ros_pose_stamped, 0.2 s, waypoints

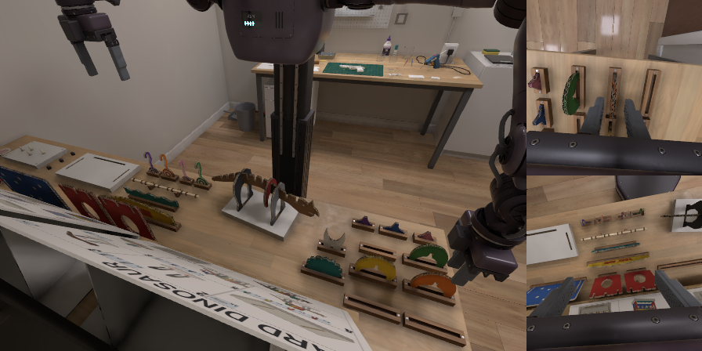R 412 -302 425, 0 0 -100, 0 100 0, 110. L 413 547 113, 0 0 -100, 100 8 0, 28. Base. Camera 798 323 586, -68 -36 -64, -43 90 -5
right_pose: {position: {x: 0.4123, y: -0.3015, z: 0.4250}, orientation: {x: 0.000, y: -1.000, z: 0.000, w: 0.001}}
right_gripper: {position: 0.1100}
left_pose: {position: {x: 0.4134, y: 0.5473, z: 0.1127}, orientation: {x: 0.677, y: 0.736, z: 0.001, w: 0.000}}
left_gripper: {position: 0.0278}
base: {forward: 0.0000, left: 0.0000, turn_left: 0.000}

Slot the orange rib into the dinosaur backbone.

right_pose: {position: {x: 0.4125, y: -0.3013, z: 0.4250}, orientation: {x: 0.000, y: -1.000, z: -0.001, w: 0.001}}
left_pose: {position: {x: 0.4129, y: 0.5471, z: 0.0933}, orientation: {x: 0.677, y: 0.736, z: 0.001, w: 0.000}}
base: {forward: 0.0001, left: 0.0000, turn_left: 0.000}
